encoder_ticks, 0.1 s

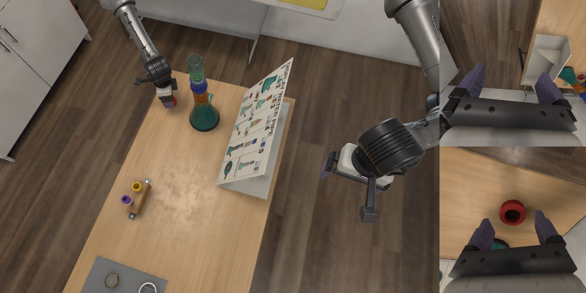R joints 42 69 -88 113 54 -60 115, 333 -366 48, 0 0 -100, -88 -48 0, 76. L joints 69 41 -51 94 74 -115 44, 561 277 388, 0 0 -100, 0 -100 0, 94. Torso joints 482. Base. Camera 828 97 991, -35 -18 -92, -37 93 -4
2530,2830,1052,3337,2665,1364,3357,76,2830,2514,1471,3117,2893,738,2547,94,482,0,0,2048

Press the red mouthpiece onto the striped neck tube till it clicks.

2527,2828,1052,3333,2661,1368,3358,76,2830,2514,1471,3117,2893,738,2547,94,482,0,0,2048
